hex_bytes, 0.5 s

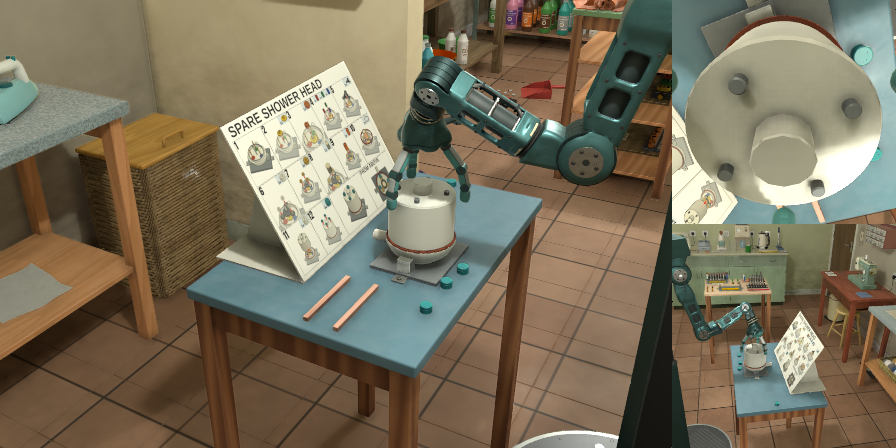R 147 615 1247, 0 100 0, 17 0 -98, 141, tips 0 -79 153, 68 39 152, -68 39 153. Base. Camera 766, -1 48 88, 100 2 0

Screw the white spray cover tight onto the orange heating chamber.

8FD70D7628008008000C8800800800800800800800800800800800800
